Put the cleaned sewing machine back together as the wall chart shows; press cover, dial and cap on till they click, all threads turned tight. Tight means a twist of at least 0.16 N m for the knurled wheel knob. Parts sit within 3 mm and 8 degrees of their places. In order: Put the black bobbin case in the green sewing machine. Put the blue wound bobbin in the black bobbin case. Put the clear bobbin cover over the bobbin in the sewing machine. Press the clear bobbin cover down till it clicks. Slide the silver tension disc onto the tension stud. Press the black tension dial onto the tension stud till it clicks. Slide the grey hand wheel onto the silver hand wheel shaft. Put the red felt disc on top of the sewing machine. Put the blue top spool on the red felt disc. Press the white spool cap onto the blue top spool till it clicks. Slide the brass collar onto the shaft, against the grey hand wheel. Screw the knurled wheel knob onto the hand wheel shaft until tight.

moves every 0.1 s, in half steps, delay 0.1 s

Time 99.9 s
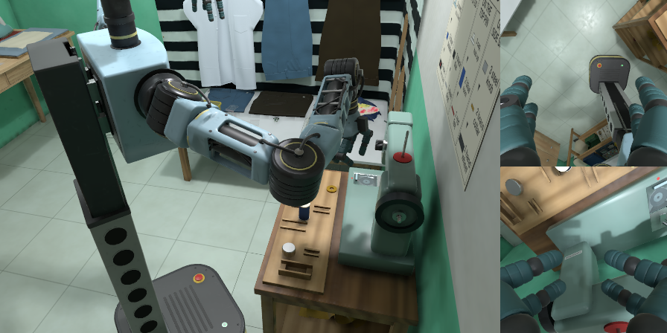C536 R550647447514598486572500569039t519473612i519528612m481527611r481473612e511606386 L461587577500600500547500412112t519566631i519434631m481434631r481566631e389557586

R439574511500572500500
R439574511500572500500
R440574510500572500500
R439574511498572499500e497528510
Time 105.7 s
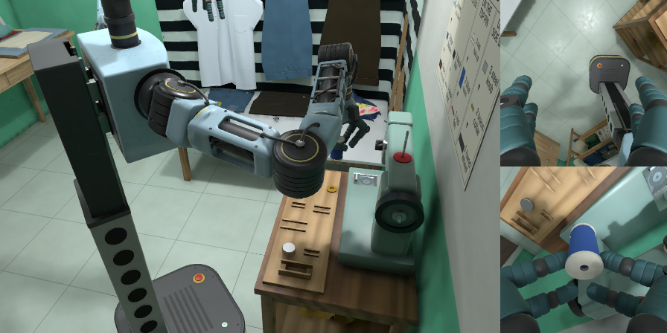C536 R548635446514598484582498558025t519480608i519521609m481511606r481486606e512601387 L461587577500600500548500412112t519566631i519434631m481434631r481566631e389557586

R559384485501440498500e508446511
R575400478499438497500e507456513
R591422473499438497500e510468519
R608452467499446497500e513482526
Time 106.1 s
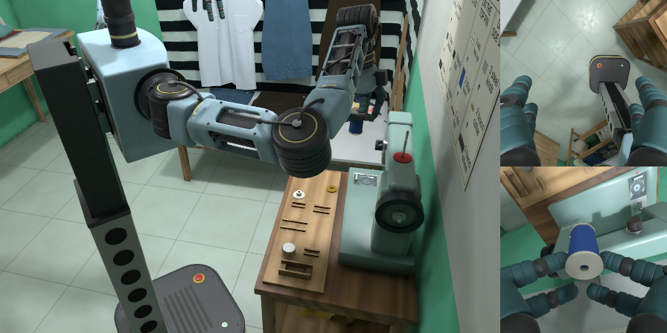C536 R561613443519598491551498586025t519480608i519521609m481511606r481487606e514590389 L461587577500600500548500412112t519566631i519434631m481434631r481566631e389557586

R614476465499456497500
R603496468499472497500
R581504474
R547506485
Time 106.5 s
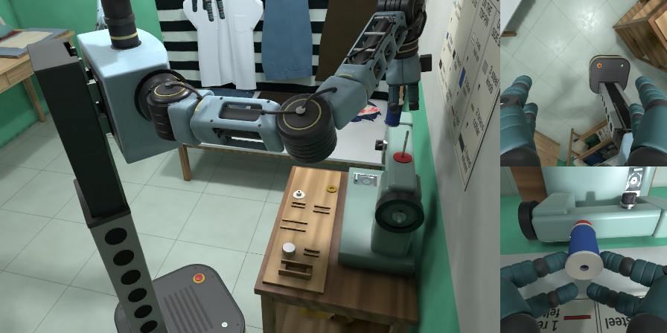C536 R578609438520598496530498595025t519480608i519521609m481511606r481487606e516588393 L461587577500600500547500412112t519566631i519434631m481434631r481566631e389557586

hold
hold
hold
hold
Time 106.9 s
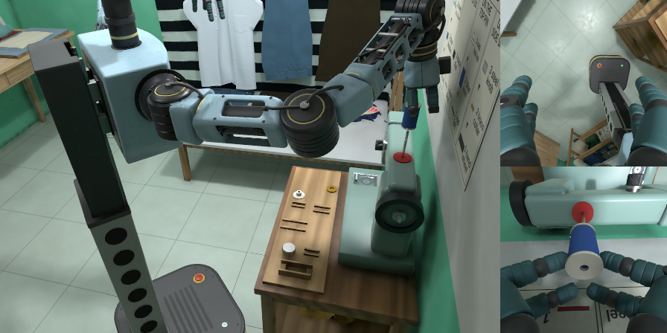C536 R584610436521598496528498596025t519480608i519521609m481511606r481487606e518588396 L461587577500600500547500412112t519566631i519434631m481434631r481566631e389557586

hold
R498500499
R498504499
R500514500501498498500
R502524501
